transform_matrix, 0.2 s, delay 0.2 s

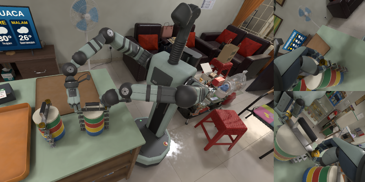R 602 -164 211, -1 0 -100, 44 90 0, 17, tips 10 25 104, 20 54 105, 5 54 105, -8 36 47. L 478 -80 212, 0 -1 -100, 28 96 -1, 17, tips 12 -24 104, 21 -54 106, 5 -53 104, -9 -36 47. Base. Camera 775 330 810, -59 -45 -67, -71 69 15
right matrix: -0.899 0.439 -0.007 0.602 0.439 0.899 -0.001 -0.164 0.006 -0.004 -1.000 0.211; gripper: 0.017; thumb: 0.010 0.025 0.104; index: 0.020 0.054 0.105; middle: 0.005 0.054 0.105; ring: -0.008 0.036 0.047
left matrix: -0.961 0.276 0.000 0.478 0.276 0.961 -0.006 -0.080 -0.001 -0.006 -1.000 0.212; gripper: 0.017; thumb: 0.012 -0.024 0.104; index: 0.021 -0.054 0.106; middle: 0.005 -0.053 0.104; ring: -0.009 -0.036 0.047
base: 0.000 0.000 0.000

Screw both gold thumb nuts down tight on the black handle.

right matrix: -0.896 0.444 -0.008 0.601 0.444 0.896 -0.001 -0.163 0.006 -0.004 -1.000 0.211; gripper: 0.002; thumb: 0.013 0.029 0.103; index: 0.019 0.053 0.105; middle: 0.005 0.052 0.104; ring: -0.008 0.035 0.048
left matrix: -0.959 0.284 -0.001 0.477 0.284 0.959 -0.005 -0.080 0.000 -0.005 -1.000 0.212; gripper: 0.003; thumb: 0.011 -0.028 0.103; index: 0.020 -0.052 0.105; middle: 0.005 -0.052 0.104
